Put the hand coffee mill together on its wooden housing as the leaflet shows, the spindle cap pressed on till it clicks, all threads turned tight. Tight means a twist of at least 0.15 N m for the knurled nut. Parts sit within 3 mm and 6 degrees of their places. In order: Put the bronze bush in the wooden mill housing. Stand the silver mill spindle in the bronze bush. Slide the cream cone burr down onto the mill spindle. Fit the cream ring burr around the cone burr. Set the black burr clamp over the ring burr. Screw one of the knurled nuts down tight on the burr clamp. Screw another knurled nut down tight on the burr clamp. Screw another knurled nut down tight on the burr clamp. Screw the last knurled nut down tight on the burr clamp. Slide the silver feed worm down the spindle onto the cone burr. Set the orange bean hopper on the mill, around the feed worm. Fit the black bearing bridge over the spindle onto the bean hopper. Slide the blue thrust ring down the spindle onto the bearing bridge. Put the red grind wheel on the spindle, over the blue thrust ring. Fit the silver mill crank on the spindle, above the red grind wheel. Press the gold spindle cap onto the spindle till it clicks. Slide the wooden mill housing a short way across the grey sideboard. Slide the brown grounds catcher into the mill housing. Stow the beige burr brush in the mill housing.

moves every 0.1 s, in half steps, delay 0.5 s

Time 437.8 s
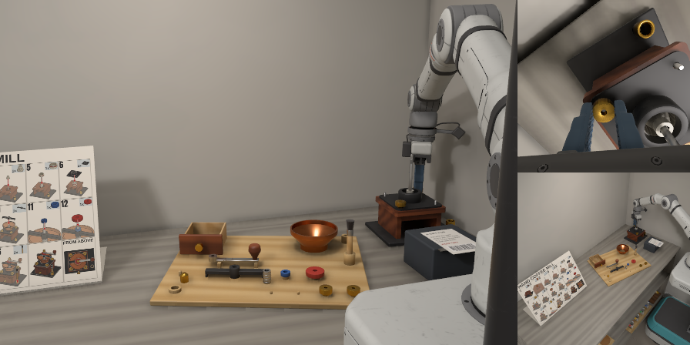C515 R601602565497600497463496407022e593505483

hold
R500498500500502500510
hold
hold
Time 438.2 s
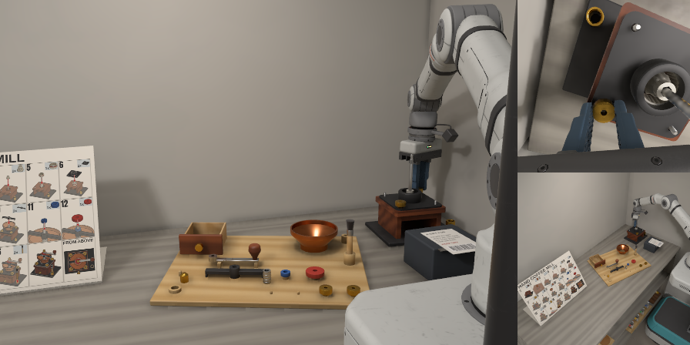C515 R602602565498600497418496443022e593505483

hold
hold
hold
R500492500
R500474500
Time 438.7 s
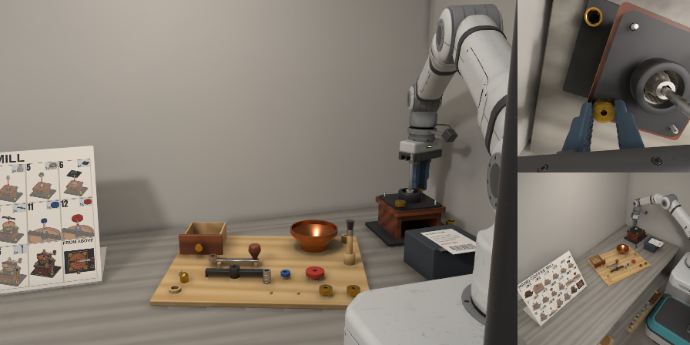C515 R602602565498600497417496444031e593504483

R500460503
R496460508
R482458509500492500500
R463450500501478502500
R446450478504464502504
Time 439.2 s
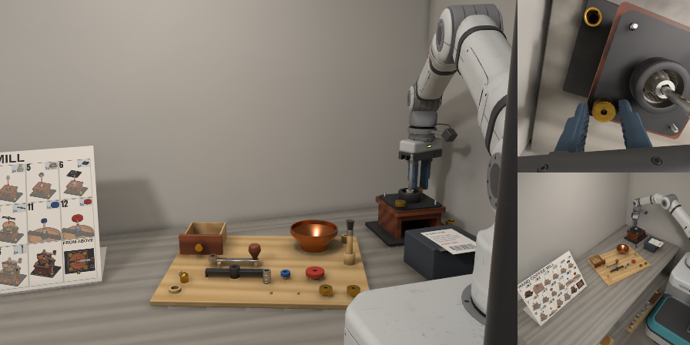C515 R602601565498600497417496444032e593504482

R435466446505454504500
R430482425504448505500
R429494414504448505500
R433504410504450505500
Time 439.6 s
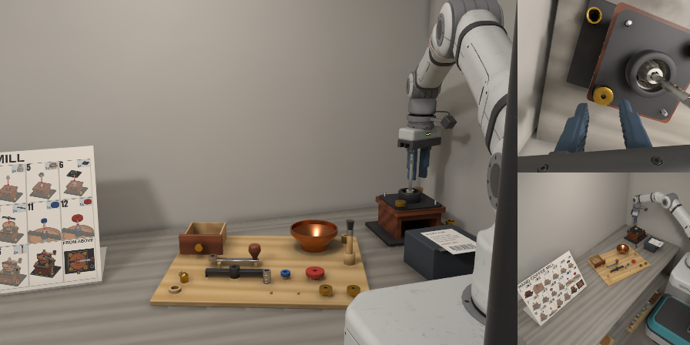C515 R600593566498600497418496442032e592502481

R437508408504450505500
R438512406501450504500
R441514407501452504500
R441516407500452507500
